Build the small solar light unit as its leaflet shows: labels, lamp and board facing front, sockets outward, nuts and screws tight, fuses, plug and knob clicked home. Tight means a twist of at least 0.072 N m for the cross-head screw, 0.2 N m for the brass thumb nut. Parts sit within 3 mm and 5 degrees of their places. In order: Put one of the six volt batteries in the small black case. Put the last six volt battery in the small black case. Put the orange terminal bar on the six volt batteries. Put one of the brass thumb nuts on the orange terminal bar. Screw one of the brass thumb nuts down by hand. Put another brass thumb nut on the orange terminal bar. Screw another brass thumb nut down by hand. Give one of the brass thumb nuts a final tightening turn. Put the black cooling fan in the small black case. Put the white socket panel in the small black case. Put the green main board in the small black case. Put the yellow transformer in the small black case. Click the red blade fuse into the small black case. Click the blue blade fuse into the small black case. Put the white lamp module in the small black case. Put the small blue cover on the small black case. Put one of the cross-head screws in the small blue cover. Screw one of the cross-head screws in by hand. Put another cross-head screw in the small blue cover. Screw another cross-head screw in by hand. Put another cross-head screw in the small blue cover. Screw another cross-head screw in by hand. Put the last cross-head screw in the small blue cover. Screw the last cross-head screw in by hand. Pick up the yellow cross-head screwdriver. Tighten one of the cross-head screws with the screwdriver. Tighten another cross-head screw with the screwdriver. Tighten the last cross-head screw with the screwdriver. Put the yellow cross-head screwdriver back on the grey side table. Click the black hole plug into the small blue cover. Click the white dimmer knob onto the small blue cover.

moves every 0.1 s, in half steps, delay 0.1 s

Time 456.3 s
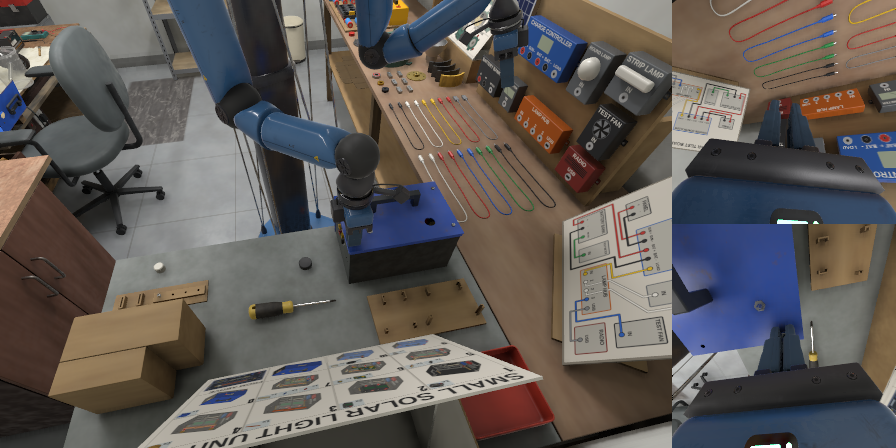C550 R507644362500600500510500400007e446591414 L608604459535593487533500594016e525594488

R500500500500602500500
R500500500500562500500
R500500500500520500500
hold
hold
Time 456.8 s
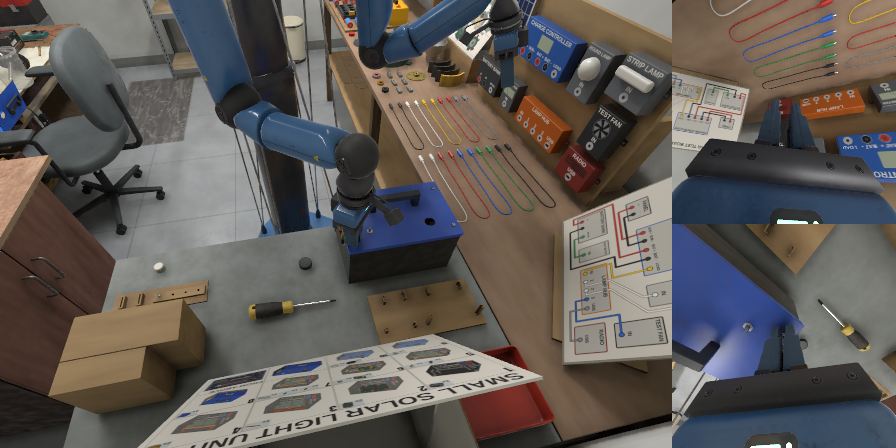C550 R506644362500600500452500412007e446591414 L608604459535593487533500594016e525594488

R500500500500500500510
R500500500500500500508
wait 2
R500498500500474500500
R500498500500430500500
R500500500500402500500
